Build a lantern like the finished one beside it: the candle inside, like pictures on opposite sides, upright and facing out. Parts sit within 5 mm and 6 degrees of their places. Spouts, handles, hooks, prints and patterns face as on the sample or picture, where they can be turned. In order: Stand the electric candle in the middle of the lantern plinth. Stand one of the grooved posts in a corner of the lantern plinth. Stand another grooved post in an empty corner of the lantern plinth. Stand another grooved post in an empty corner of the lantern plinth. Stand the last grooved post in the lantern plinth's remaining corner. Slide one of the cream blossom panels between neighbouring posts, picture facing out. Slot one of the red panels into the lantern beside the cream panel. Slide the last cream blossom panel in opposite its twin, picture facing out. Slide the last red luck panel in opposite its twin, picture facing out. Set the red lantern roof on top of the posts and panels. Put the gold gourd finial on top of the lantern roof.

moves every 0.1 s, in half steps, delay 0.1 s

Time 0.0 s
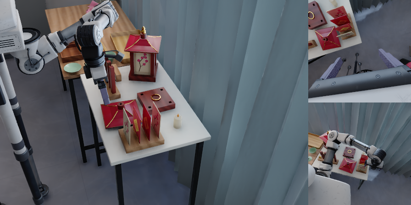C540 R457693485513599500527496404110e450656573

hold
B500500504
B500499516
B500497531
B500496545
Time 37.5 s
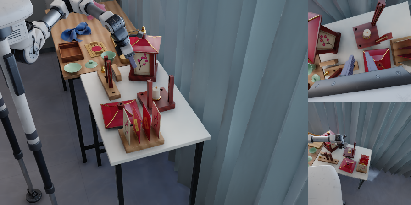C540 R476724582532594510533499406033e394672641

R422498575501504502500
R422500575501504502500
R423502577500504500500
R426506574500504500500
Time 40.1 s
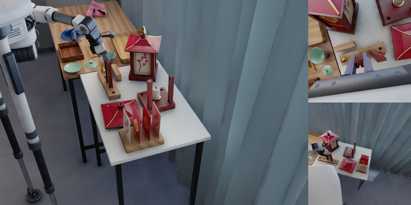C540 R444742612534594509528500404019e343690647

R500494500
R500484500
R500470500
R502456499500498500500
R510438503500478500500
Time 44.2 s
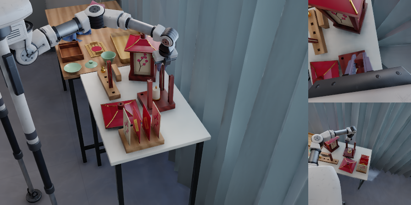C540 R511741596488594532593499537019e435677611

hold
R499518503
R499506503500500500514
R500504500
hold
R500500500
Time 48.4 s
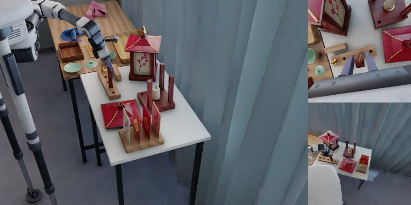C540 R448741601532594509531499405033e356681648

R500500500500500500467
hold
hold
hold
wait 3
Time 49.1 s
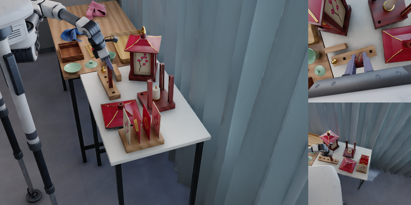C540 R448741601532594509531499405019e356682648

R500494500
R500484500
R500470500
R504458499
R525454488
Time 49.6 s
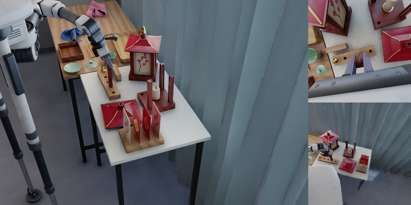C540 R448738601532594509531499405019e356680648

R551456478500498500500
R572464470501496502500
R585472465500496500500
R588476461502496499500
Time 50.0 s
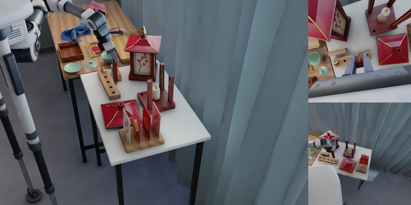C540 R458729597531595510533499405019e368674647

R588478461502496499500e602490475
R590482461499496498500e597494469
R587488464499496498500
R570498471500496500500
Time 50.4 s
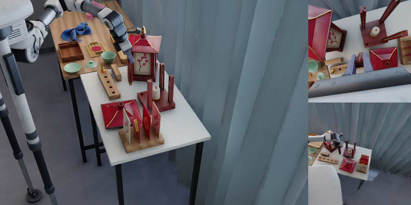C540 R477724589530595511535500407019e391670642

R550508479
R528518489
R509522496
R500516500
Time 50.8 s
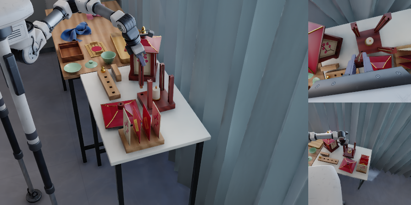C540 R489726584530595512537500407019e403670636

R498506501
hold
hold
hold
R500512500
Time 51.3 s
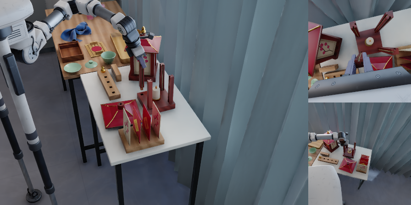C540 R489728584530595512537500407019e403671637

R501526502
R501536502
R501538502
R500532500
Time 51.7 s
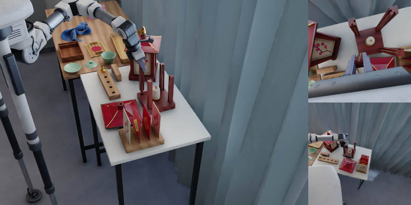C540 R489734584530595512537500407019e403674637

R500528500
R498530501
R498542501
R501548502
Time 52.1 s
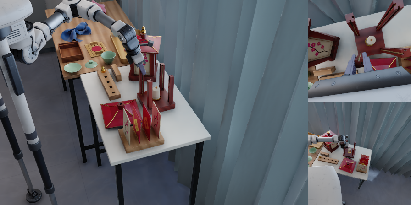C540 R489738584531594512537500407019e404676637

R501550502
R501538502
R501538502
hold
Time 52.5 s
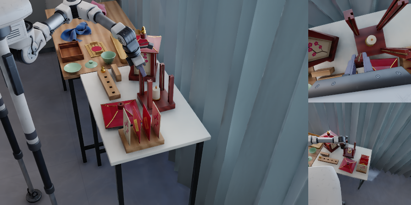C540 R489740584531594512537500407019e404678637

hold
R501522502
R498508501501498502514
R498504501
hold
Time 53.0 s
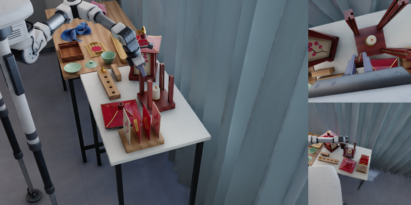C540 R489740584531594512537500407019e404677637

hold
hold
hold
R500496500
R500486500
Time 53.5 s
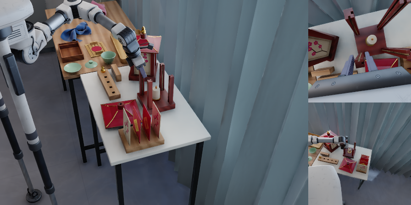C540 R489741584530595512538500407033e404677637

R500472500
R500450500
R502436493498506501487
R507446463498528505500
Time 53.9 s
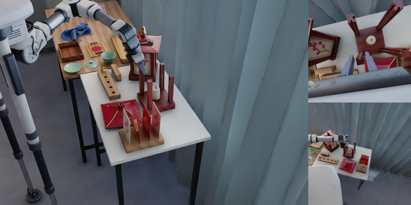C540 R489734584530595513538500407033e403674637

R516464431497550510500
R522480408496562512500
R525490398497564514500
R525496394499564513500
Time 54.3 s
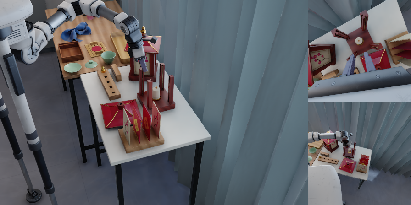C540 R492725571526596501506500400020e410672632

R523498394501564513500
R523500394502564512500
R524500396503564514500
R523504399505564513500
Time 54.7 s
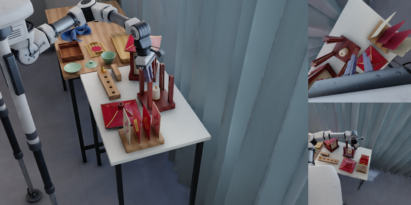C540 R497725548514599492459498409020e427674619

R522508403506564510500
R520516413508564510500
R518524424509564507500
R513530446508554505500
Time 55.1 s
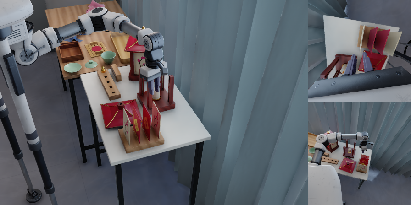C540 R502727527501600493421496438020e441676599

R508534467506540504500
R503534486503522503500
R501528497
R501516502
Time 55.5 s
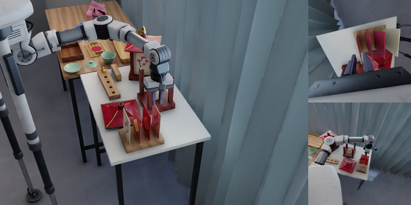C540 R504734519496600498406495465020e447679587

R500506500499500498500
hold
hold
hold
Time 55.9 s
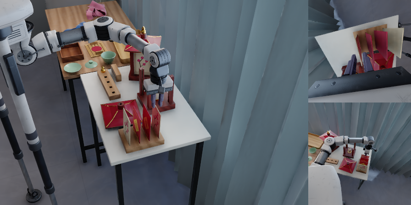C540 R504736519496600498406496466020e447680588

R500512500
R500528500
R500542500
R500548500
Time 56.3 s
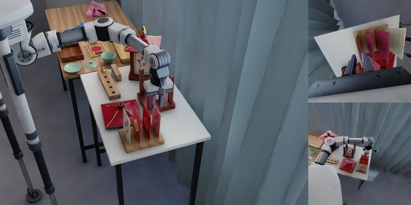C540 R504739519496600498406496466020e447682588

R500544500
R500534500500500500480
R500518500
hold
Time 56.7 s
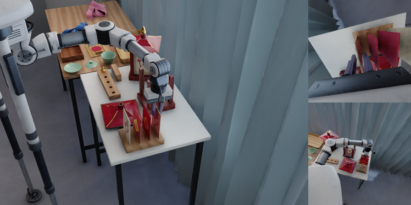C540 R504748519496600498406496466020e447686588

hold
hold
hold
R500498500
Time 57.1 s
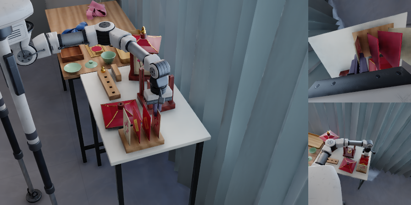C540 R504748519496600498406496466003e447687588

R500492500
R500482500
R500468500
R501452502500502500500
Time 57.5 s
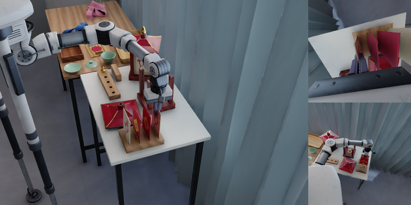C540 R504747519496600498406496466002e447686588

R497432510500514500500
R493418520500528500500e494470511
R491406531502536499500e488462518
R490402536502540499500
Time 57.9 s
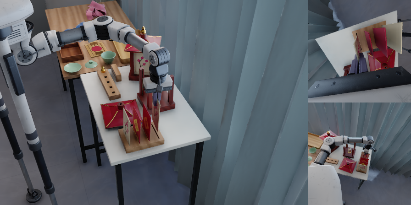C540 R504733521496600498403496476002e446680590

R490402540500542500500
R492404546500544500500
R493410554499546498500
R492416563499548498500
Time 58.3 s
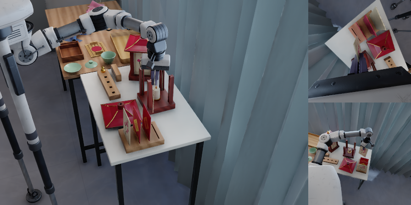C540 R502711530497600500400497508002e442670594

R492424574500550500500
R494434584502552499500e463456538
R498452593500552500500e458464546
R498466600499552498500
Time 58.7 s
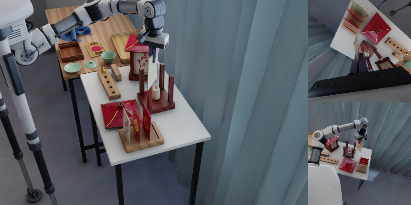C540 R500695546498600501410498544002e435662602

R498482604499550498500
R498492606500548500500
R500496605500548500500e460500546
R499500603500548500500e460490539
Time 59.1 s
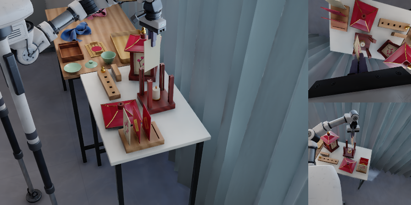C540 R499690568499600500433500574002e427661613

R499508586500544500500e467496532
R501516562500534500500e480510525
R500522534500520500500e490518519
R500522511
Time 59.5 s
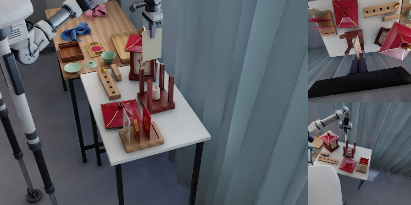C540 R499691587500600500459500591002e420661620

R500516500
hold
hold
hold
